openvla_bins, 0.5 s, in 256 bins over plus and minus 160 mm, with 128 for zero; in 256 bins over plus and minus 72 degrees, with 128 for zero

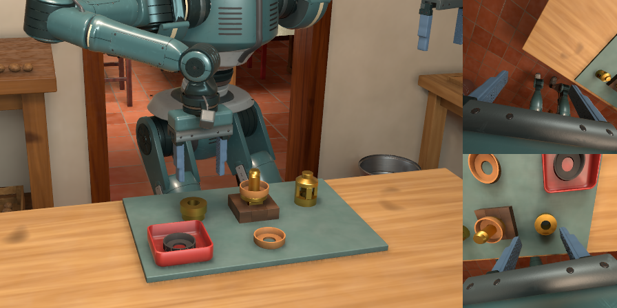R -58 32 1229, -2 93 38, -91 14 -38, 70. L 444 -238 1382, -3 92 38, -80 21 -56, 110. Base. Camera 605, 3 -92 -38

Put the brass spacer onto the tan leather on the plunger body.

118 153 136 128 128 128 162 128 128 128 128 128 128 255 128 128 128
